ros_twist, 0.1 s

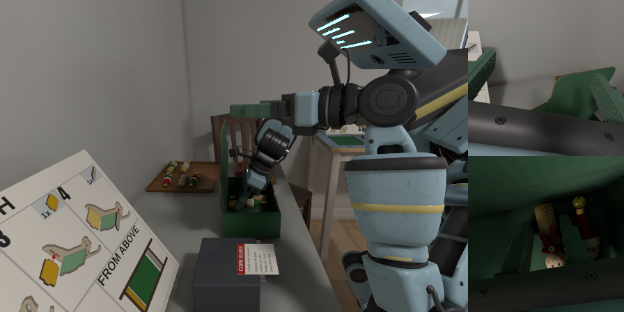R 565 74 20, 47 5 -88, 12 -99 1, 31. L 510 263 330, 93 -36 -7, -37 -93 -6, 110. Base. Camera 479 718 396, 14 -93 -33, -99 -14 -2

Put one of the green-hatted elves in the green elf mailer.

right_twist: {linear: {x: -0.002, y: 0.004, z: 0.064}, angular: {x: 0.00, y: 0.00, z: 0.00}}
right_gripper: {position: 0.031}
left_twist: {linear: {x: 0.000, y: 0.000, z: 0.000}, angular: {x: 0.00, y: 0.00, z: 0.00}}
left_gripper: {position: 0.110}
cmd_vel: {linear: {x: 0.000, y: 0.000}, angular: {z: 0.00}}
